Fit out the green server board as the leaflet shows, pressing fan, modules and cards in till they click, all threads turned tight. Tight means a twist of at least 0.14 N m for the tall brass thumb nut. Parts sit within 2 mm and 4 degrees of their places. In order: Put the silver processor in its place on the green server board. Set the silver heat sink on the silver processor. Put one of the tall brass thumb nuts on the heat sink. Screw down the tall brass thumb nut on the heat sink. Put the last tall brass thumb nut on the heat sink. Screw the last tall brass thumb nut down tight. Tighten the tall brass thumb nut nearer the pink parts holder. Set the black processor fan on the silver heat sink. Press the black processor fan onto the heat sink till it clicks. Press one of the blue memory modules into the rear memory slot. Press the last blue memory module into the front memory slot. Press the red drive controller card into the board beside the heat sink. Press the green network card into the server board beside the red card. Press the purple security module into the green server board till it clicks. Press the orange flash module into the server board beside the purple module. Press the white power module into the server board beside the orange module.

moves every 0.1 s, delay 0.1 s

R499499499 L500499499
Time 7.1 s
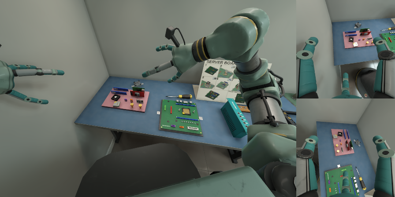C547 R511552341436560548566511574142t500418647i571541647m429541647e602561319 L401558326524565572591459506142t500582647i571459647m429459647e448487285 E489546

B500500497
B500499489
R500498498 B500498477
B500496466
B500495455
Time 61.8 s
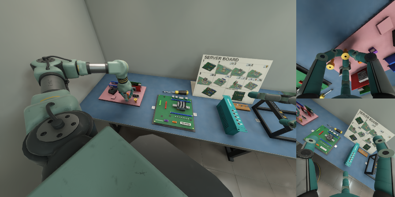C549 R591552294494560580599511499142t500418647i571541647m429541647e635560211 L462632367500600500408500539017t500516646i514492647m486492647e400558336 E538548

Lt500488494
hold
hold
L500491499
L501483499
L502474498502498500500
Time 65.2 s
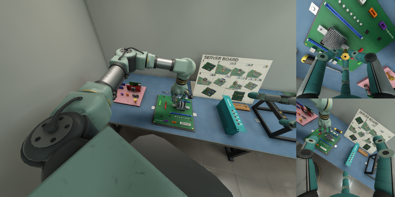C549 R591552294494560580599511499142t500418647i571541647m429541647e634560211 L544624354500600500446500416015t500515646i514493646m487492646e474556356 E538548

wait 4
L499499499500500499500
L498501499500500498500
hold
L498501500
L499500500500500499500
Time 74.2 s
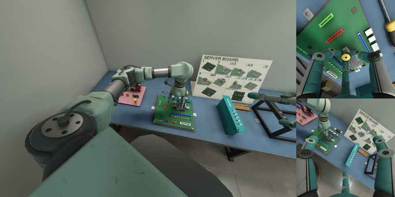C549 R591552294494560580599511499142t500418647i571541647m429541647e634561211 L543628354502600501520499598028t500522646i519489646m481489647e472577353 E538548

L499499500498432500500
L499498500498432500500e504489502
L499498500498432500500
L499498499499432500500
L499499499499432500500
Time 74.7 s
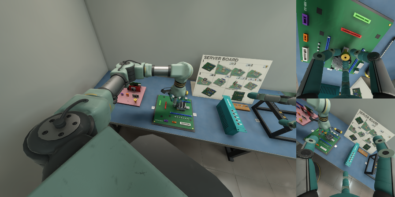C549 R591552294494560580599511499142t500418647i571541647m429541647e634561211 L543628354503600501430501571028t500522646i519489646m481489647e471571354 E538548

L499499499499432499500
L499499499498432499500
L499498500498432499500
L499498500498432499500
L499499500498432500500
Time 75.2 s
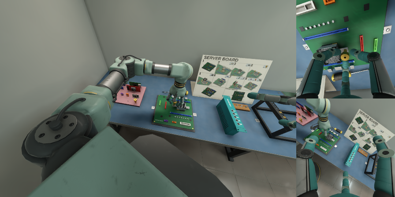C549 R591552294494560580599511499142t500418647i571541647m429541647e634561211 L543628354503600501402503481028t500522646i519489646m481489647e471564355 E538548

L499499499498432499500
L500498499498432499500e505491500
L499498499498433499500
L499498499498433500500
L499499499498432500500
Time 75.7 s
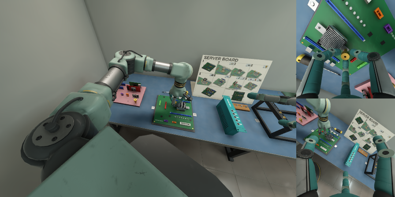C549 R591552294494560580599511499142t500418647i571541647m429541647e634561211 L543628354503600501452502412028t500522646i519489646m481489647e472559356 E538548

L500499499499440501500t500496500i496503500m504503500
L500498499499455502500
L500498499499473502500t500496500m504503500
Lt500496500i496502500m505502500
Lt500496500i496502500m505502500
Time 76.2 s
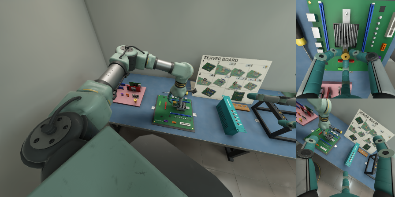C549 R591553294494560580599511499142t500418647i571541647m429541647e634561211 L543628354501600501533500406021t500518646i516491647m484491647e474554356 E538548

Lt500499499i497502498m503502498
L500499500500512500500t500493496i490506494m510506493
L500499500500535500500t500488493i483509489m517510489
L500498499500555500500t500486493i481510489m519510489
L499498499500567500500i483510490m519509489
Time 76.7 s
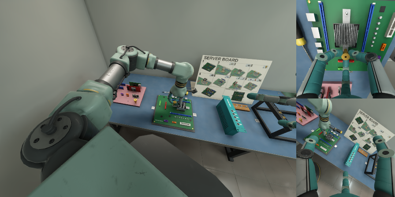C549 R591553294494560580599511499142t500418647i571541647m429541647e634561211 L543629354500600500527500404016t500516646i514492646m486493646e474554356 E538548

L499497499500571499500i484511490
L499498499500572499500
L499497499500573499500m519508489
L499497499500573500500e501521498
L499498499500573500500
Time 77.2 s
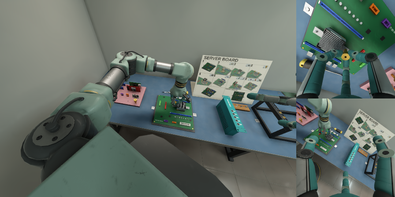C549 R591553294494560580599511499142t500418647i571541647m429541647e634561211 L543629354500600500442500418015t500516645i513492646m486494646e473561355 E538548

L499498499500573500500
L499497498500572500500
L499497498500572499500
L499497498500573499500
L499498498500573499500
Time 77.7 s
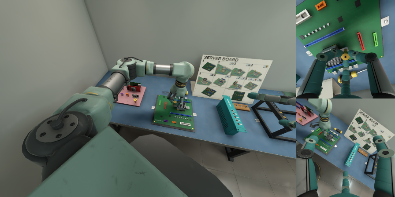C549 R591552294494560580599511499142t500418647i571541647m429541647e634560211 L543628354500600500400500509015t500516645i513492646m486493646e473568355 E538548

L499498498500573500500
L499497499500573500500e504519495
L499497499500573500500i484512489m520507489
L498497499500573499500
L498497499500572499500
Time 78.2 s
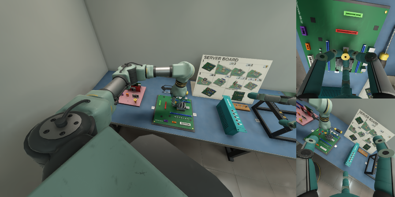C549 R591552294494560580599511499142t500418647i571541647m429541647e634560211 L543628354500600499468500595015t500516645i514492646m486493646e473575353 E538548

L498497499500572499500
L498497499500572499500
L498497499501573499500e506519493
L499497499501573499500
L499497499501573499500
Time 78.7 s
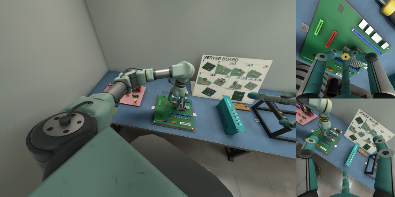C549 R591552294494560580599511499142t500418647i571541647m429541647e634560211 L543628354500600499565500576015t500516645i514492646m487493646e474581351 E538548

L499497500500573500500e508519491
L499497500500572500500
L499497500500572500500e507512494
L499497500500572499500
L499497500500561499500t500494497i491506495m510504495
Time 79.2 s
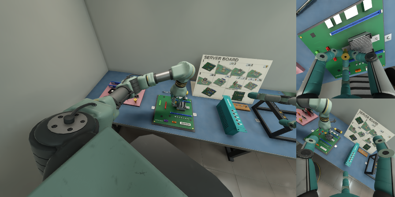C549 R591552294494560580599511499142t500418647i571541647m429541647e634560211 L543628354500600500598500482015t500516645i514492646m487493646e476589348 E538548

L499497500500540499500t500499500i500500501m501500500
Lt500501500i501499500m499499500
Lt500502500i502499500m498499500
L499498499500502500500t500503499i503499499m498498499
L499499499m499499499
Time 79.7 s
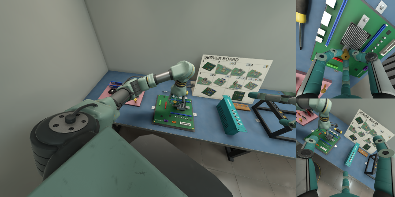C549 R591552294494560580599511499142t500418647i571541647m429541647e634560211 L543627354500600500574500432020t500518646i516491646m484492647e477591347 E538548

Lt500501500
Lm498499500
Lt500501501i501499501
Lm498498501
L499499499500487500500t500502501
L499499499500466500500
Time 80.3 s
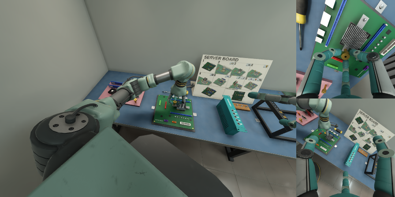C549 R591552294494560580599511499142t500418647i571541647m429541647e634560211 L543627354500600500573500432026t500521646i519489647m482490646e477591347 E538548

L499498500500446501500
L499498500500435501500e497484507
L499498499500431500500
L499499499501430500500
L499498499501430500500
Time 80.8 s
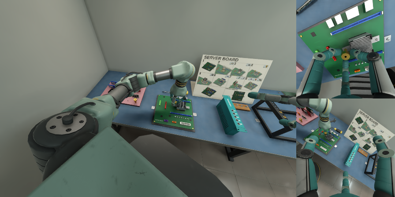C549 R591552294494560580599511499142t500418647i571541647m429541647e634560211 L543628354500600500600500505027t500522647i519489647m481489647e475586349 E538548

L499498499500429501500e499485505
L499498500500429500500
L499499500500429500500
L499499499500430500500
L499498499500430500500
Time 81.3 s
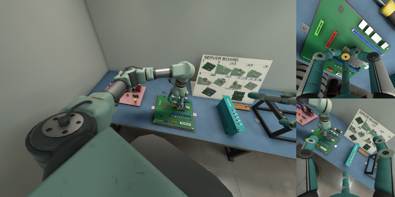C549 R591552294494560580599511499142t500418647i571541647m429541647e634560211 L543628354500600500549500587027t500522647i519489647m481489647e474579352 E538548

L499498499500430500500
L499498500500429500500
L499499500500429500500e501486503
L499499500499429500500
L499499499499429500500
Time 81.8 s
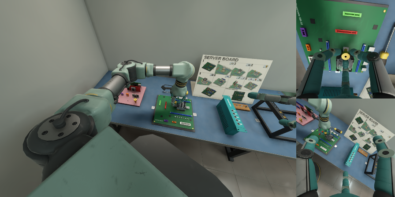C549 R591552294494560580599511499142t500418647i571541647m429541647e634560211 L543627354500600500451500587027t500522647i519489647m481489647e473571354 E538548

L499498499500429500500
L499498499500430501500
L499498499500430501500e504487501
L499498500500430500500
L499499499500429500500
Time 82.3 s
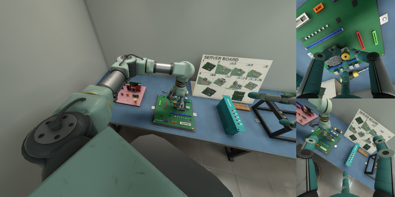C549 R591552294494560580599511499142t500418647i571541647m429541647e634560211 L543627354500600500400500505027t500522647i519489647m481489647e473564355 E538548

L499499500500429500500
L499499499500429500500
L499498499500430500500
L499498499500430500500
L499498499500430500500
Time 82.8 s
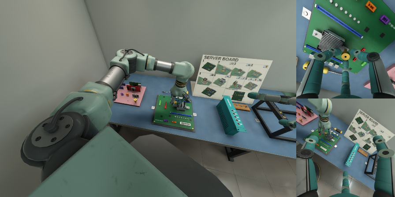C549 R591552294494560580599511499142t500418647i571541647m429541647e634560211 L543628354500600500443500418027t500522647i519489647m481489647e474558356 E538548

L499499500500429500500
L499499500500438500500t500495500i495503500m504503500
L499499500500454500500
L499499499500472500500t500495500m505503500
Lt500499500i495503500m505503500
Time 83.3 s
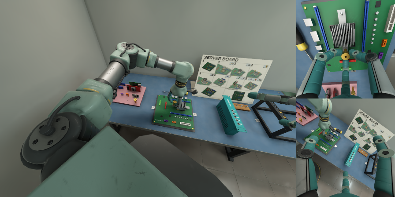C549 R591552294494560580599511499142t500418647i571541647m429541647e634560211 L543628354500600500526500403020t500518647i515491647m484491647e475551355 E538548

Lt500499499i498501499m501501499
Lt500493497i491504496m507505496
L499499499500512500500t500487494i485508491m514509491
L499499499500535500500t500484492i480511487m519511488e500513501
L499498499500556500500
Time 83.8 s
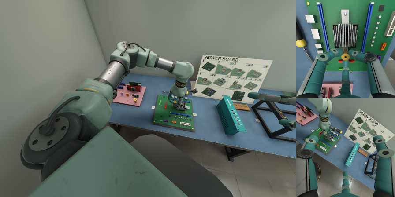C549 R591552294494560580599511499142t500418647i571541647m429541647e634560211 L543628354500600500527500404016t500516646i514492647m486492646e475551355 E538548

L499498500500567500500
L499498500500571499500
L499498500500572499500
L499498500500573499500
L499498499500573500500
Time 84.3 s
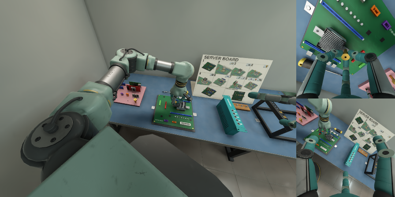C549 R591552294494560580599511499142t500418647i571541647m429541647e634560211 L543628354500600500437500423015t500516646i513492646m486493646e474557356 E538548

L499498499500573500500
L499498499500572500500i483512489m520508489
L499498499500572499500e501519498
L499498499500572499500
L499498499500573499500
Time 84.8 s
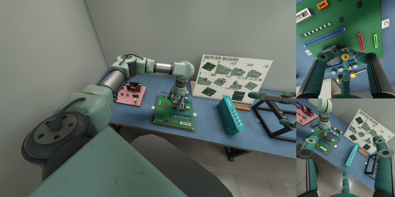C549 R591552294494560580599511499142t500418647i571541647m429541647e634560211 L543628354500600500401500516015t500516646i513492646m486493646e473563355 E538548

L499498499500573500500
L499498499500573500500
L499498499500573499500e503521495
L499498499500573499500
L499498499500573499500
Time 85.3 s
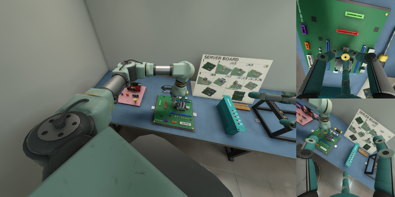C549 R591552294494560580599511499142t500418647i571541647m429541647e634560211 L543628354500600500464500593015t500516646i513492646m486493646e473571354 E538548

L499498499500572499500
L499498498500572500500
L499498498500572500500
L499498498500573499500e506520493
L499498499500573499500
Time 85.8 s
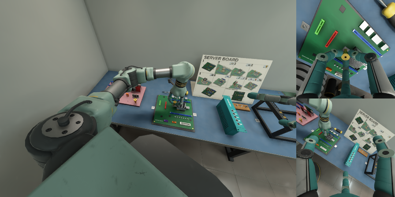C549 R591552294494560580599511499142t500418647i571541647m429541647e634560211 L543628354500600500562501578015t500516646i513492646m486493646e474578352 E538548

L499498499500573499500
L499498499500573499500
L499498499500573499500
L499498499500573499500e508519491
L499498499500572499500
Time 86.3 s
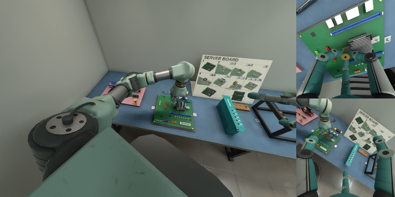C549 R591552294494560580599511499142t500418647i571541647m429541647e634560211 L543628354500600499599500485015t500516646i513492646m486493646e475586349 E538548

L499498499500560499500t500493497i491506495m510504495
L499497499501539500500t500501500i499500500m500501500
L499498499501519500500t500502500i501499500m499499500
L499498499t500503500i502499500m498499500
L499498499500502500500t500503499i503499499m497498499
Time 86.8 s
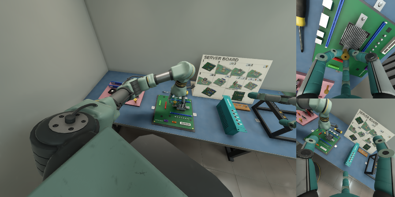C549 R591552294494560580599511499142t500418647i571541647m429541647e634560211 L544628354500600500569500428019t500518646i515491647m484492647e477591347 E538548

Lt500503500
Lt500501500
Lt500501500i502499500m499499500
L499499500500496500500m499499501
L498499500500477500500m499499501e501499500
L498499500500455500500t500501501
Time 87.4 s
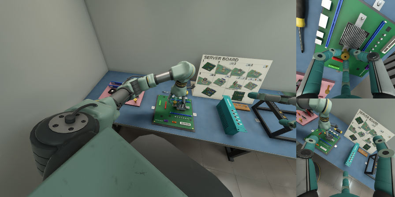C549 R591552294494560580599511499142t500418647i571541647m429541647e634560211 L544628354500600500569500427026t500521646i518490646m482490646e477590347 E538548

L498499499500438500500m500499500
L499498499500431500500
L499498499500429500500
L499498500500429500500e498483507
L499499499500429500500
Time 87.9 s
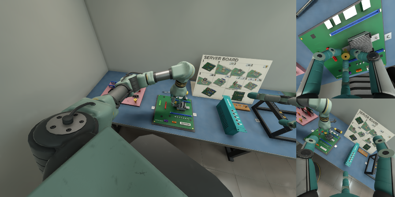C549 R591552294494560580599511499142t500418647i571541647m429541647e634561211 L543628354500600500600500499027t500522647i519489646m481489646e475585350 E538548

L499499500500429501500
L499499499500428501500e500484505
L499498499500428500500
L499498499500428500500
L499498500500429500500
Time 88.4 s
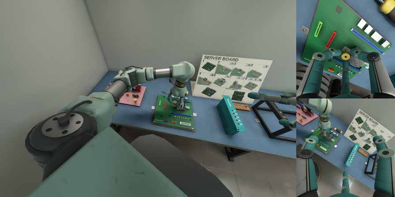C549 R591552294494560580599511499142t500418647i571541647m429541647e634560211 L543628354500600500561500579027t500522647i519489646m481489646e474578352 E538548

L499498500500429500500e501486503
L499499500500429501500
L499499499500428501500
L499499499500428500500
L499499499500428500500
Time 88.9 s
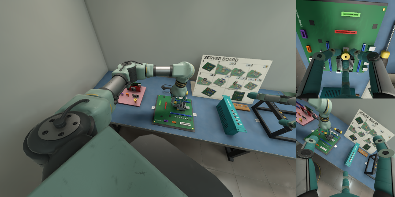C549 R591552294494560580599511499142t500418647i571541647m429541647e634561211 L543628354500600500454500589027t500522647i519489646m481489646e473571354 E538548

L499498499500429500500
L499498500500429500500
L499498500500429500500e504489501
L499499500500428500500
L499499499500428500500
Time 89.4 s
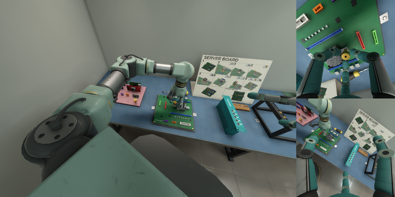C549 R591552294494560580599511499142t500418647i571541647m429541647e634561211 L544628354500600500400500507027t500522647i519489646m481489646e473564355 E538548

L499499499500428500500
L499498499500429500500
L499498499500429500500
L499498499500429500500
L499499499500428500500
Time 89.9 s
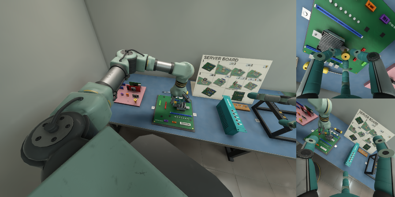C549 R591552294494560580599511499142t500418647i571541647m429541647e634561211 L543628354500600500443500418027t500522647i519489646m481489646e474558356 E538548

L499499499500431500500t500495499i497502500m503502500
L499499500500445500500m504502500
L499499500500463500500t500495500i497502500m504502500
L499499500500480500500t500496500i496502500m504503500
Lt500501500m504503500
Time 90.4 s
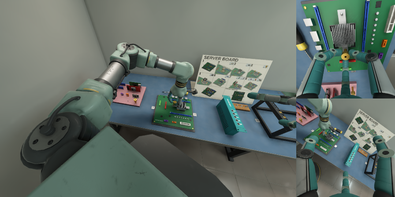C549 R591552294494560580599511499142t500418647i571541647m429541647e634561211 L543628354500600500526500404020t500518646i516491646m484491647e475551355 E538548

Lt500498499i498501499m503502499
L499499499500504500500t500492496i491505495m510506494
L499499499500523500500t500486494i484508491m516509490
L499499499500546500500t500485492i482509489m518511488
L499498499500563499500t500486493
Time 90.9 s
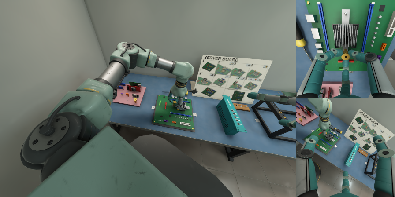C549 R591552294494560580599511499142t500418647i571541647m429541647e634561211 L544628354500600500527500404016t500516646i514492646m486492646e475551355 E538548

L498498499500570499500
L498498499500572499500m518510489
L499498499500572500500i484510490e500521499
L499498500500572500500
L499498500500572500500
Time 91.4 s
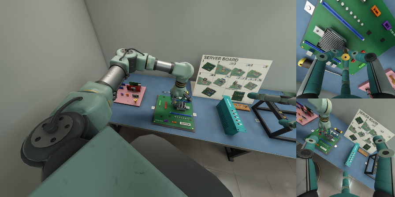C549 R591552294494560580599511499142t500418647i571541647m429541647e634561211 L543628354500600500437500422015t500515646i514492645m486492646e474558356 E538548

L499498500500573499500
L499498499500573499500
L499498499500573499500
L499498499500573500500
L499498499500573500500
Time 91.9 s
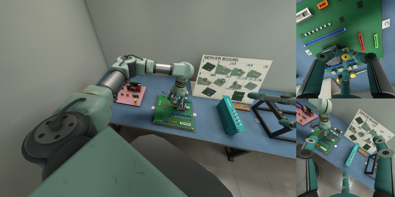C549 R591552294494560580599511499142t500418647i571541647m429541647e634561211 L543628354500600500401500515015t500515646i514493645m486492646e473565355 E538548

L499498499500573500500
L499498499500572499500e503520496
L499498499500572499500
L499498499500572499500
L499498499500573499500
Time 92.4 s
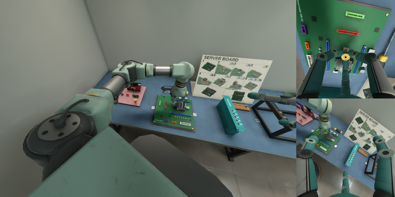C549 R591552294494560580599511499142t500418647i571541647m429541647e634560211 L543628354500600500463500593015t500515646i514493645m486492646e473572354 E538548

L500498499500573499500
L499498499500573499500
L499498499500573499500i484508491e506519494
L499498499500573499500
L499498498501572500500
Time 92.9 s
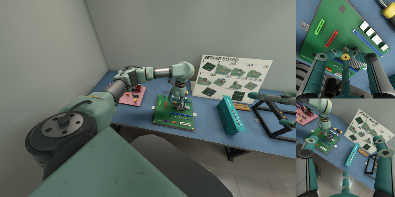C549 R591552294494560580599511499142t500418647i571541647m429541647e634560211 L543628354500600499562500578015t500515646i514493645m486492646e474579352 E538548

L499498498501572499500
L499498498500573499500e508519491
L499498499500573499500
L499498499500573500500
L499498498500569500500t500490495i488507493m514508492e509519490
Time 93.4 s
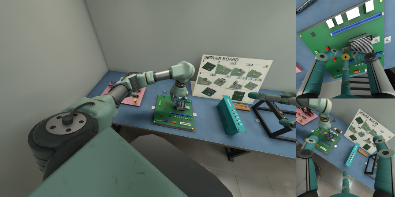C549 R591552294494560580599511499142t500418647i571541647m429541647e634560211 L543628354500600499599500485015t500515646i514492645m486492646e475586349 E538548

L499498499500550500500t500497499i496502498m505503498
L499498499500529500500t500501500i501500500m499500500
Lt500502500i502499500m498499500
Lt500503500i502499500m497499500
Lt500503500i502499500m498499500
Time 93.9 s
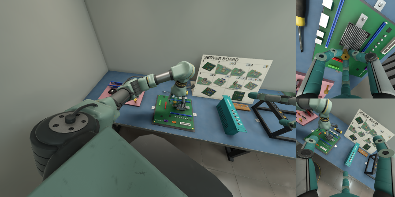C549 R591552294494560580599511499142t500418647i571541647m429541647e634560211 L544628354500600500569500428019t500517646i516491646m485491647e477591347 E538548

hold
Lm498499500
Lt500501500i501499500
L498494499t500501500m499499500
L497486499501499499500t500502500m499499500
L488479501505496495500t500505500i504497500m496497500
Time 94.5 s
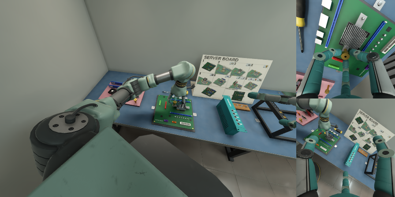C549 R591552294494560580599511499142t500418647i571541647m429541647e634560211 L543627354500600500569500428026t500521646i518490646m482490647e477591347 E538548

L472478502511491489500
L453482504518484482500
L439487505524477477500
L430491506523470477500e413526484
L425493506516463480500e415515481
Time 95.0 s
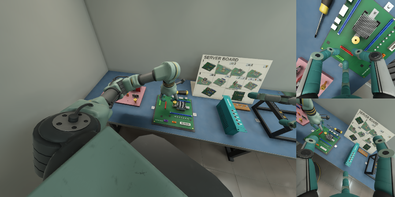C549 R591552294494560580599511499142t500418647i571541647m429541647e634560211 L529620357518596523582498443035t500525646i522487646m478487647e458592348 E538548

L423495508505459486500e421495485
L422497510494457492500e428477489
L425500511484459499500
L430501511476463504500
L438503510473470506500
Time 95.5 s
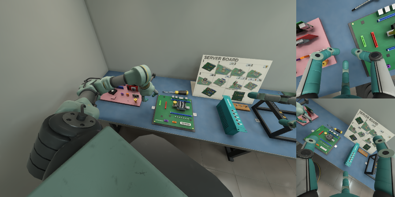C549 R591552294494560580599511499142t500418647i571541647m429541647e635561211 L497620361514593533599486497035t500525646i522487646m478487647e425590343 E538548

L447504509473477507500
L458506507477484506500
L470509505483489504500
L482509502490494502500
L491506500495497501500
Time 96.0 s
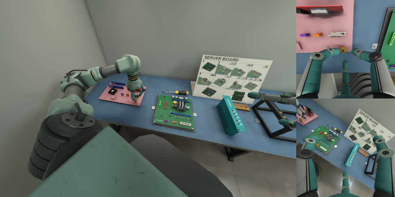C549 R591552294494560580599511499142t500418647i571541647m429541647e635561211 L478623364501600502596499528035t500525646i522487646m478487647e413578341 E538548

hold
hold
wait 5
L501499498
hold
hold
